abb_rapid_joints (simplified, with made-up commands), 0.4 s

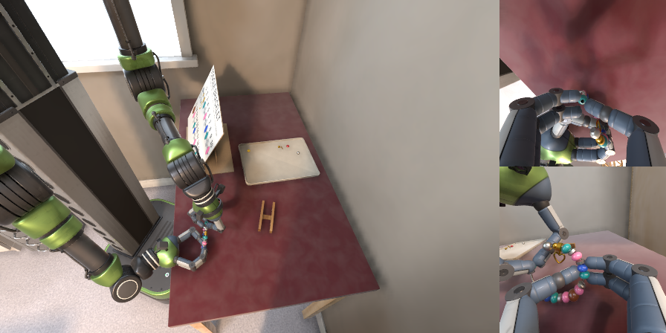R joints 14 -2 37 97 -86 -52, 432 -99 40, 88 48 -2, 47 -88 -5, 6, tips 0 -12 129, 12 11 131, -12 11 130. L joints -40 -1 87 -14 -56 -144, 398 -41 48, -15 -5 -99, 97 -19 -14, 3, tips 0 11 129, 12 -11 132, -12 -8 130. Torso joints 755. Base. Camera 625 -303 732, -20 61 -77, 94 35 2
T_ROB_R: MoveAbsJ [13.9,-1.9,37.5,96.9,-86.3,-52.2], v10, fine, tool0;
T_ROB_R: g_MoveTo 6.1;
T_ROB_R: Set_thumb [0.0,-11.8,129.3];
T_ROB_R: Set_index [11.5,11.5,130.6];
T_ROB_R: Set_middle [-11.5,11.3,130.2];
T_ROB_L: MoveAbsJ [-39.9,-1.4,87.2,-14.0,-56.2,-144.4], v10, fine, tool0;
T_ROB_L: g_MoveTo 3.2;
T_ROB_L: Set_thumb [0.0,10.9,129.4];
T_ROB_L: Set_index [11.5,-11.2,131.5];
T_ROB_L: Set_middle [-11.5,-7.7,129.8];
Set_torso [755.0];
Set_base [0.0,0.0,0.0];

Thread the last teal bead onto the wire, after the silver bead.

T_ROB_R: g_MoveTo 0.0;
T_ROB_R: Set_thumb [0.0,-8.7,127.9];
T_ROB_R: Set_index [11.5,7.3,128.7];
T_ROB_R: Set_middle [-11.5,10.4,129.9];
T_ROB_L: MoveAbsJ [-39.9,-1.4,86.4,-14.0,-55.3,-144.2], v20, fine, tool0;
T_ROB_L: g_MoveTo 0.0;
T_ROB_L: Set_thumb [0.0,9.2,128.8];
T_ROB_L: Set_index [11.5,-6.5,129.8];
T_ROB_L: Set_middle [-11.5,-7.8,129.8];
Set_base [0.0,0.1,0.0];
